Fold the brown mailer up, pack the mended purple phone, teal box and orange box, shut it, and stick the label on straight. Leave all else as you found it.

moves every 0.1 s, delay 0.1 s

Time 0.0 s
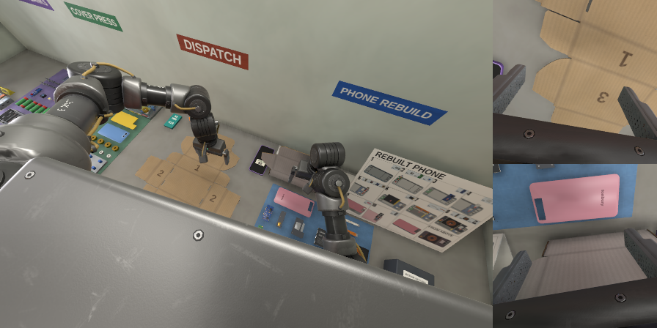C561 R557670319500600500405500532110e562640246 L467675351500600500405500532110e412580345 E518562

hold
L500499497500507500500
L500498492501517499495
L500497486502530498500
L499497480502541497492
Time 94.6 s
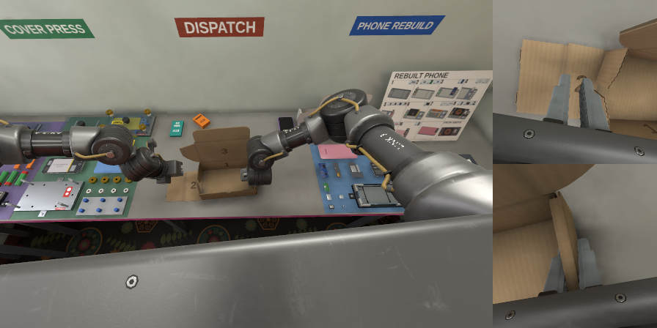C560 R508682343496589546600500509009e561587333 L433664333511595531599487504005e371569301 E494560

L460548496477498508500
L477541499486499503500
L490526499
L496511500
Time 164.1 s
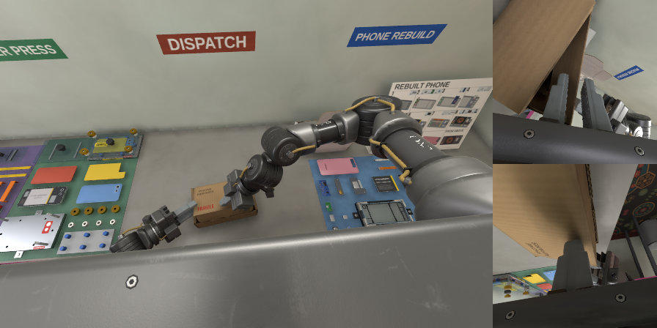C560 R481653300444582488519499402000e578588331 L456658299573523565496407537017e361609231 E494560

R501514495 L456475472
R501520494 L463474481
R502521494 L471478486
R502520496 L483486491
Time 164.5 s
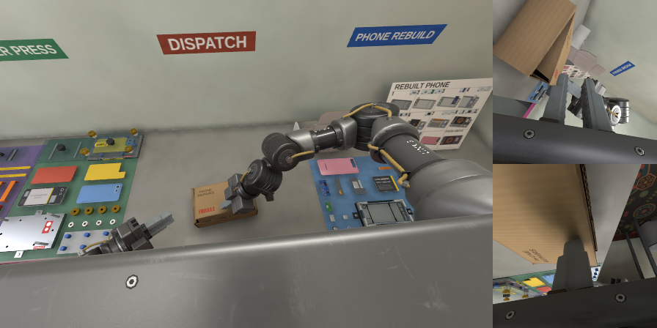C560 R481658299444582489519500402000e578592329 L441649289573523565496407537017e350591225 E494560

R501517497
R501513498 L499499499
R501509499
R501506499
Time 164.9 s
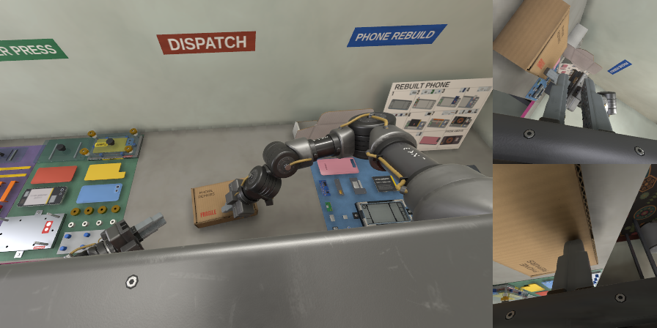C560 R481664298444582489519500402000e579597326 L437647288573523565496407537017e347585224 E494560

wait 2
R500500500
hold
R504496502 L502500502499501502500
R514485505501499499500e509482508 L505501506498503505500
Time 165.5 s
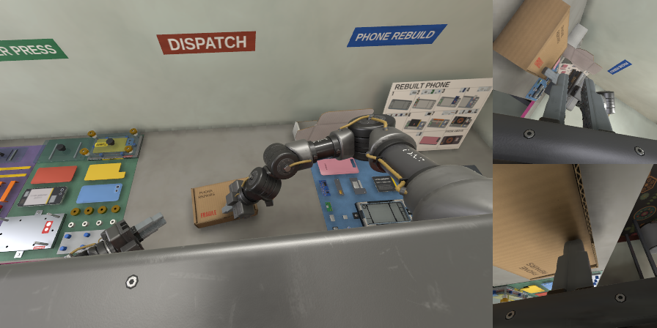C560 R481665298444582489519500402000e580598325 L437647288573523565496407537017e347585224 E494560

R530475512501499498500 L510501513496506509500
R550472520503499497500 L516502519494508513500
R565478526504500496510 L519503523493510516503
R575486529506501496507 L521503524493511517500
